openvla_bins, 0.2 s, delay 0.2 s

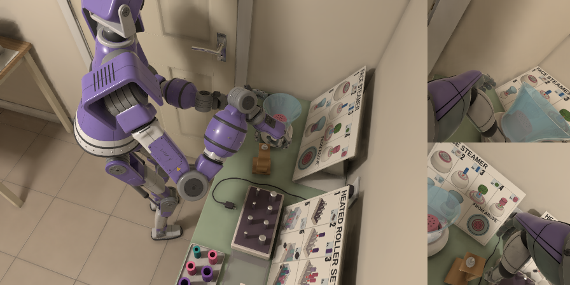R 192 -4 1145, 2 57 82, 96 21 -17, 73, tips 15 3 124, 23 91 126, 6 90 125, -10 40 66. L 180 -140 1348, 85 53 -5, -48 73 -49, 96, tips 15 21 118, 21 -116 118, 4 -116 120, -13 -117 116. Base. Camera 1156, -2 -57 -82

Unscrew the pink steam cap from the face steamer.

128 128 128 128 128 128 193 128 128 128 128 128 128 128 128 128 128 128 128 145 137 124 128 129 128 255 128 129 128 127 128 128 128 129 129 128 130 129 128 128 128
